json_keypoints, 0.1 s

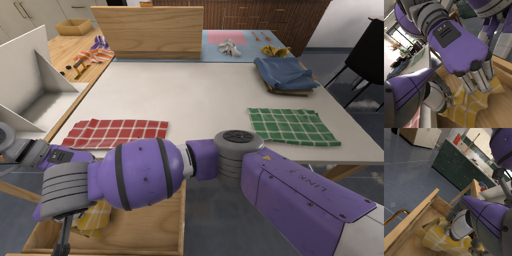R 255 293 818, 7 0 -100, 0 100 0, 1, tips 16 42 122, 21 57 125, 4 57 124, -13 53 121. L 347 294 819, 7 0 -100, 0 100 0, 1, tips 16 -42 122, 21 -57 125, 4 -58 125, -13 -54 122. Base. Head 0 50. Camera 179 0 1252, 64 0 -77, 0 -100 0
{"right": {"points": [246.7, 292.8, 937.3, 255.1, 282.7, 817.6, 255.1, 303.3, 817.6], "thumb": [15.7, 41.7, 122.2], "index": [21.1, 57.4, 125.3], "middle": [3.9, 57.2, 124.5], "ring": [-12.9, 53.2, 121.4]}, "left": {"points": [339.2, 294.7, 939.0, 347.3, 304.8, 819.2, 347.4, 283.9, 819.3], "thumb": [16.2, -41.5, 122.1], "index": [21.0, -57.0, 124.9], "middle": [4.3, -58.0, 125.0], "ring": [-12.5, -53.8, 121.8]}, "base": [0.0, 0.0, 0.000], "head": [-0.002, 0.872]}

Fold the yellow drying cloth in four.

{"right": {"points": [246.7, 292.2, 936.3, 255.1, 282.5, 816.6, 255.1, 302.5, 816.6], "thumb": [16.4, 53.0, 117.9], "index": [20.4, 46.7, 121.3], "middle": [4.1, 53.2, 122.7], "ring": [-12.8, 53.2, 122.1]}, "left": {"points": [339.2, 293.8, 937.9, 347.3, 303.4, 818.2, 347.3, 283.4, 818.2], "thumb": [16.2, -46.9, 120.0], "index": [20.4, -51.7, 123.0], "middle": [4.4, -55.5, 124.0], "ring": [-12.5, -53.7, 121.8]}, "head": [0.000, 0.869]}
